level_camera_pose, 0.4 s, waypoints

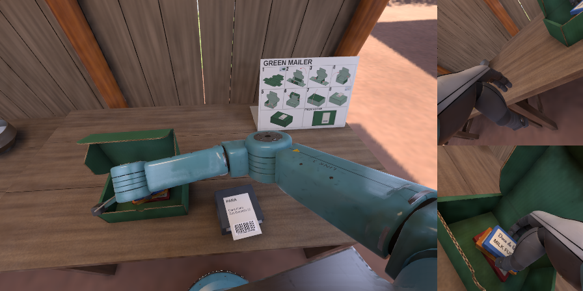R -229 491 251, -1 100 0, -43 0 90, 50, tips 15 13 124, 21 77 125, 4 78 125. L -497 454 -32, -5 99 13, 39 14 -91, 73, tips 15 -3 125, 21 -91 125, 4 -91 125. Base. Head -15 49. Camera 1335, 0 76 65, 100 0 0
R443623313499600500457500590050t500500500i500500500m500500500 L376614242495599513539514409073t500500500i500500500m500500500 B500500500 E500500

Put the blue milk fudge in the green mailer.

R443625313500600500457500590035t500503500i500498500m500499500 L376614242495599513539514409074 E501500
